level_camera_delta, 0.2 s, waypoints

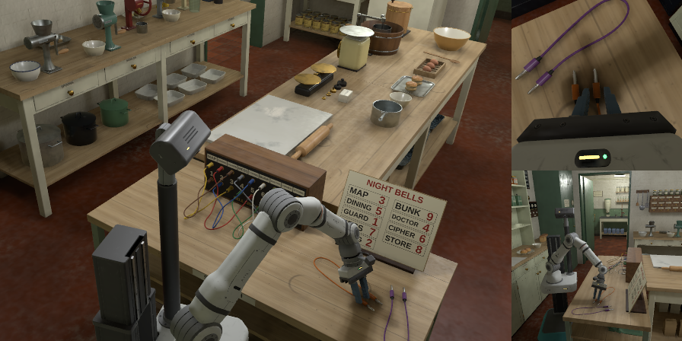R 424 1273 1246, 31 87 -39, -78 0 -63, 27. Base. Camera 1297, 3 54 84, 100 -6 0

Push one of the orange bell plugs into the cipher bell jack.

R500509500 B500500500
